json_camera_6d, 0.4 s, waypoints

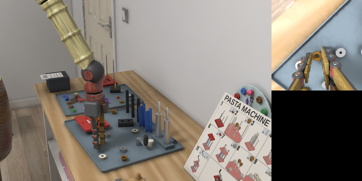R -143 192 1409, 2 93 37, 24 -37 90, 21. Base. Camera 745, -1 -93 -37
{"arm": {"position": [-0.143, 0.192, 1.409], "rotation": [-0.971, -0.066, 0.229, 0.237, -0.367, 0.900], "gripper": 0.021}, "base": [0.000, 0.000, 0.000]}

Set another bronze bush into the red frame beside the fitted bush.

{"arm": {"position": [-0.146, 0.079, 1.495], "rotation": [-0.911, -0.134, 0.391, 0.413, -0.343, 0.844], "gripper": 0.017}, "base": [0.000, 0.000, 0.000]}
